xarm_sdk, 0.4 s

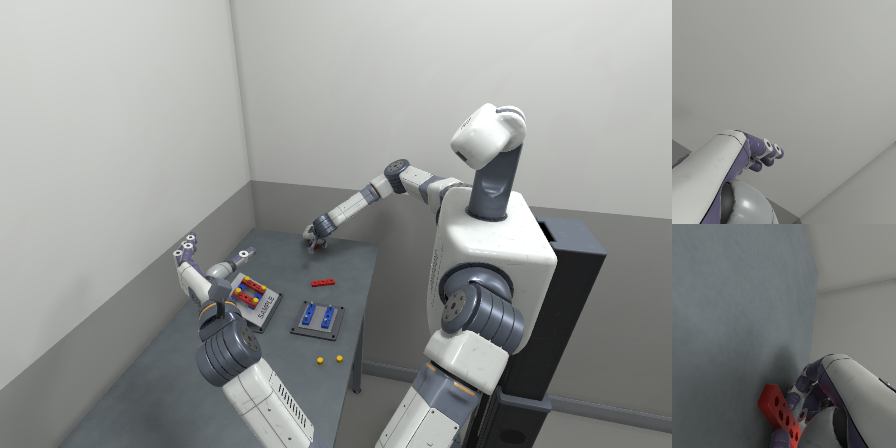R 552 -514 0, -20 -53 -82, 94 -34 0, 9, tips 17 30 106, 18 63 108, 7 44 72, -10 40 64, -21 40 58. L 543 188 426, 3 -99 13, -99 -5 -14, 96, tips 15 12 123, 21 -106 124, 4 -106 125, -13 -107 122, -28 -104 102. Camera 204 693 784, 19 -86 -48, -97 -22 0
right.set_servo_cartesian([552.2, -514.0, 0.3, -179.8, 34.8, 70.0])
right.set_gripper_position(77)
right.move_thumb(17.5, 29.7, 105.9)
right.move_index(17.8, 62.8, 107.6)
right.move_middle(6.7, 43.9, 71.8)
right.move_ring(-10.1, 40.2, 64.1)
right.move_little(-21.0, 39.6, 57.7)
left.set_servo_cartesian([542.6, 187.8, 425.7, -48.4, -79.0, 140.9])
left.set_gripper_position(850)
left.move_thumb(15.0, 12.0, 123.1)
left.move_index(21.1, -105.6, 124.2)
left.move_middle(4.0, -106.2, 125.3)
left.move_ring(-12.6, -106.9, 121.5)
left.move_little(-28.1, -104.4, 102.2)

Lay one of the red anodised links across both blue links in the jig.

right.set_servo_cartesian([548.5, -504.3, 40.9, -179.7, 34.8, 66.0])
right.set_gripper_position(58)
right.move_thumb(17.4, 30.6, 104.9)
right.move_index(17.8, 60.8, 106.6)
right.move_middle(6.7, 43.9, 67.1)
right.move_ring(-10.0, 40.2, 59.5)
right.move_little(-20.9, 39.7, 54.9)
left.set_servo_cartesian([542.4, 187.9, 425.9, -48.4, -79.0, 141.0])
